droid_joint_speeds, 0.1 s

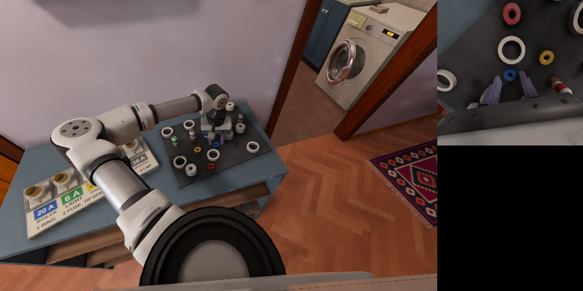R joints -53 92 99 112 91 82 120, 694 -22 842, -1 1 -100, 0 100 1, 38. Torso joints 636. Base. Camera 244 -5 1419, 60 -4 -80, -6 -100 0

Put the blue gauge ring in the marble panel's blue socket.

[0.01, -0.05, 0.08, -0.03, 0.07, -0.06, 0.01, 0.65, 0.000, 0.000, 0.000, 0.00]
